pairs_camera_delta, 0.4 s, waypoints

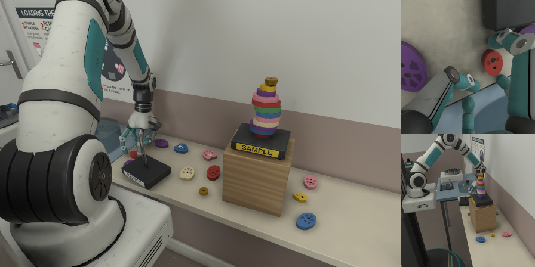R -222 60 920, -10 95 29, -98 -14 14, 50, tips 0 15 127, 54 -17 147, 33 46 147, -16 22 108, -26 -9 109. Camera 523, -3 -86 -51

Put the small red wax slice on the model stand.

position x=+0 y=+0 z=+0 grip=-7 thumb thumb_x=+0 thumb_y=+0 thumb_z=+0 index index_x=-11 index_y=+4 index_z=+0 middle middle_x=-7 middle_y=-9 middle_z=+0 ring ring_x=+0 ring_y=+0 ring_z=+0 little little_x=+0 little_y=+0 little_z=+0
